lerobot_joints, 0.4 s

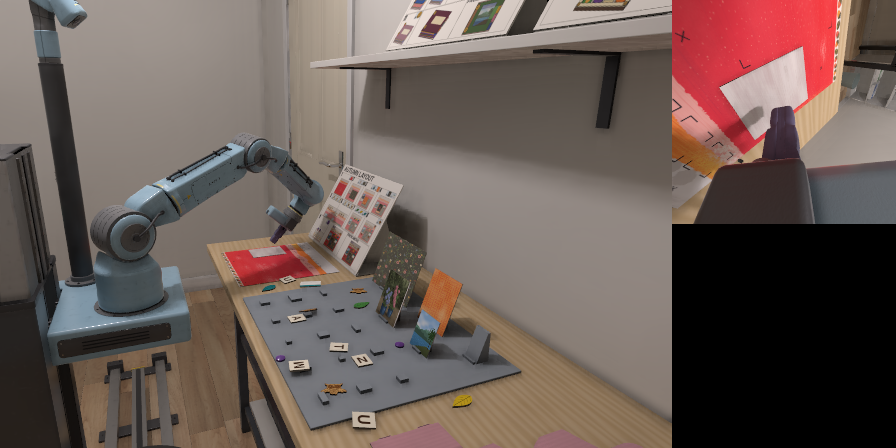R joints -25 63 10 66 -22 106 85, 503 326 46, -66 0 -75, -75 0 66, 0. Torso joints 500. Base. Camera 114 -1167 541, 37 89 -28, 93 -38 0
{"j1.pos": -25.1, "j2.pos": 63.3, "j3.pos": 9.9, "j4.pos": 65.6, "j5.pos": -21.7, "j6.pos": 105.7, "j7.pos": 84.8, "grip.pos": 0, "t1.pos": 499.7, "forward.pos": 0.0, "left.pos": 0.0, "turn_left.pos": 0.0}

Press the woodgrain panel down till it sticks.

{"j1.pos": -24.7, "j2.pos": 61.5, "j3.pos": 11.5, "j4.pos": 70.0, "j5.pos": -20.5, "j6.pos": 101.9, "j7.pos": 87.4, "grip.pos": 1, "t1.pos": 499.2, "forward.pos": 0.0, "left.pos": 0.0, "turn_left.pos": 0.0}
